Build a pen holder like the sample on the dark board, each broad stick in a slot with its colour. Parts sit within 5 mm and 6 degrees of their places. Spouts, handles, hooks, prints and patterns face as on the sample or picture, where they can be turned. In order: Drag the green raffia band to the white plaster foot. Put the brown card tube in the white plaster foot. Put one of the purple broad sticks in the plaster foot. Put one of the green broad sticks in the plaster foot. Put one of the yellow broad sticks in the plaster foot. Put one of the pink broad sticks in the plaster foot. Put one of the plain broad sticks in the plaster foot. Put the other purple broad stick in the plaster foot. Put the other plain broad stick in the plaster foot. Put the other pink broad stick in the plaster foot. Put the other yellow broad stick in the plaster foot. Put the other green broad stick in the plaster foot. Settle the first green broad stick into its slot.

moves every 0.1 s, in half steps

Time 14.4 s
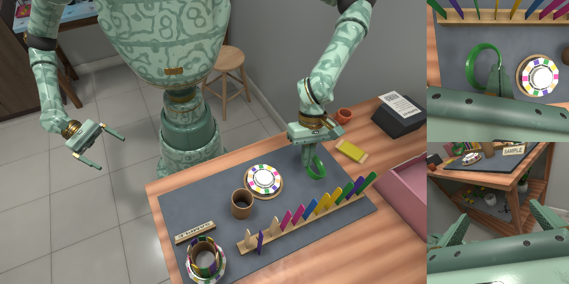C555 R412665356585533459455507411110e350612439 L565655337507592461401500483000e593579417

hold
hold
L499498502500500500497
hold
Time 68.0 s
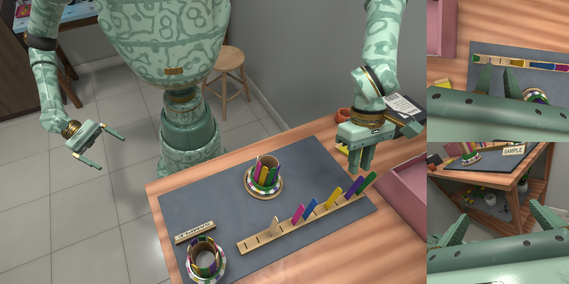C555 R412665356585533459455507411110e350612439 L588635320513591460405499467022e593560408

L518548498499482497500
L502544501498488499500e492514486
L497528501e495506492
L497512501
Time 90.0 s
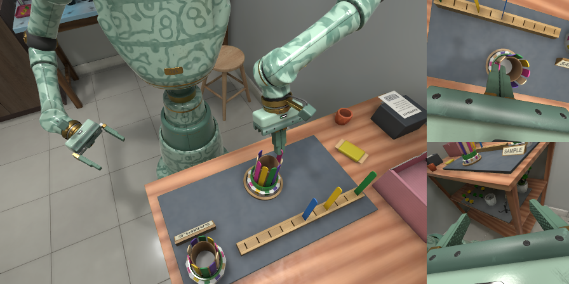C555 R412665356585533459455507411110e350612439 L542637336516593466409501459000e586561395

L500510500
L500510500
L499510502
L500510500
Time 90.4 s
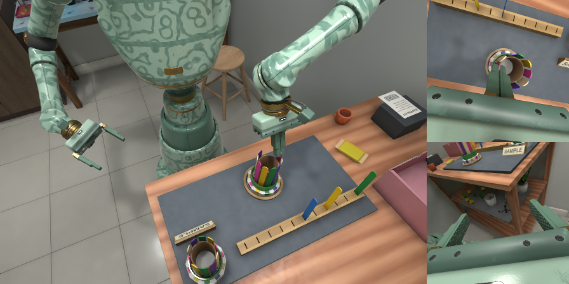C555 R412665356585533459455507411110e350612439 L542640336516593466409501458000e586562395

L500510500
L500510500
hold
hold
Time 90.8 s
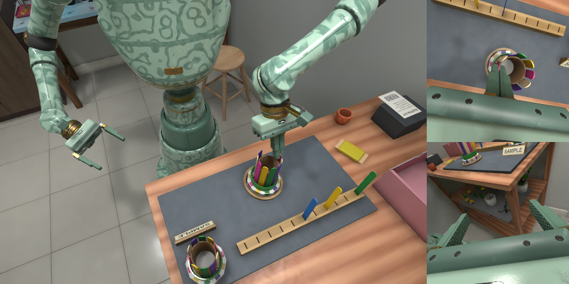C555 R412665356585533459455507411110e350612439 L542642336516593466409501459000e585563394

L502500501
hold
hold
hold
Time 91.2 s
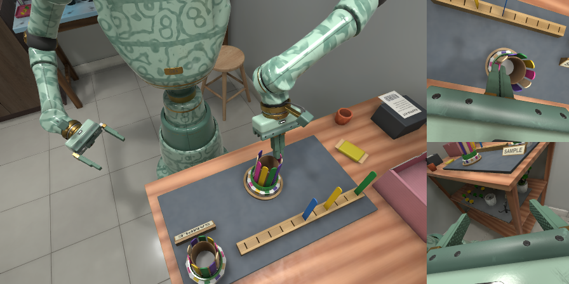C555 R412665356585533459455507411110e350612439 L542642336516593466409501459000e586563395

hold
L500500500500500500522
hold
hold
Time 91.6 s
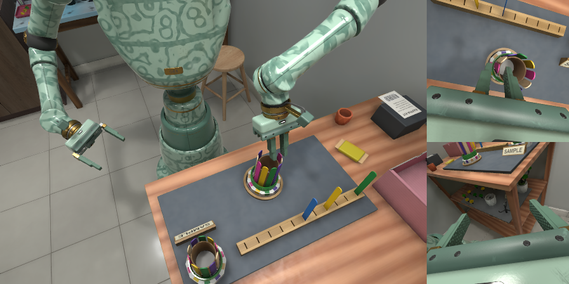C555 R412665356585533459455507411110e350612439 L542642336516593466409500459022e586563395

L500498500
L500480500
L500446500
L518440487e509464510
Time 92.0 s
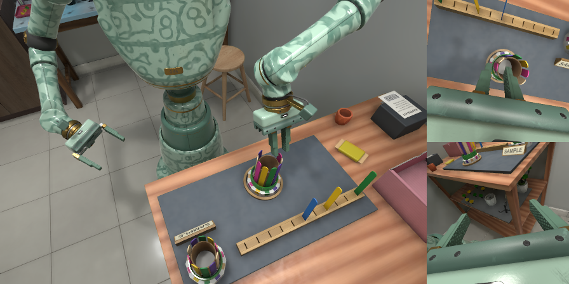C555 R412665356585533459455507411110e350612439 L542635335516593466409500459022e586561395

L548464464498500499500
L569486447
L577496443498500499500
L577498443
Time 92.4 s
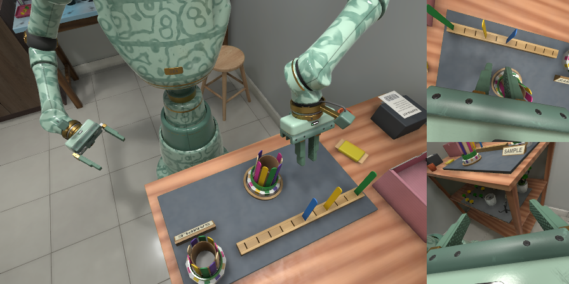C555 R412665355585533459455507411110e350612439 L558632324516592465409500459022e588558398

L574502446498500499500
L574508446496500499500
L569516447
L551532461
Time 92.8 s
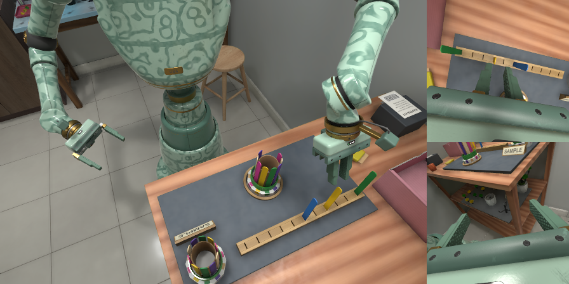C555 R412665356585533459455507411110e350612439 L573635313516592464409500458022e587560397

L523548483496500499500
L503548497
L499534502
L499520502
